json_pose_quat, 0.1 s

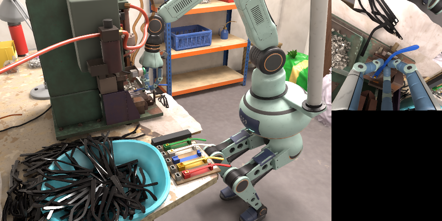R 486 -102 96, 13 0 -99, 1 100 0, 9, tips 0 -16 148, 9 6 147, -9 6 147. Base. Camera 847 926 593, -34 -80 -49, -92 40 -3
{"arm": {"position": [0.486, -0.102, 0.096], "rotation": [0.067, 0.005, 0.998, -0.001], "gripper": 0.009, "thumb": [0.000, -0.016, 0.148], "index": [0.009, 0.006, 0.147], "middle": [-0.009, 0.006, 0.147]}, "base": [0.000, 0.000, 0.000]}

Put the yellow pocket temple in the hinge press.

{"arm": {"position": [0.460, -0.089, 0.103], "gripper": 0.006, "thumb": [0.000, -0.013, 0.147], "index": [0.009, 0.005, 0.146], "middle": [-0.008, 0.005, 0.147]}}
